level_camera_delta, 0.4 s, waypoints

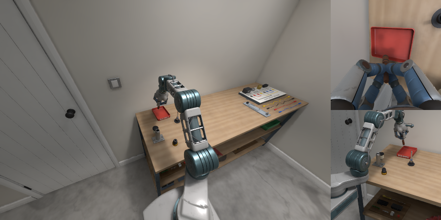R -50 541 773, -18 92 35, -32 28 -91, 3, tips 0 -10 156, 11 0 157, 0 11 157, -11 0 156. Base. Camera 1573, 0 62 78, 100 0 0

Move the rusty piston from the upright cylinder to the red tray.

R501549565513504507497t500525483i463500470m500461468r536500471 B500500500
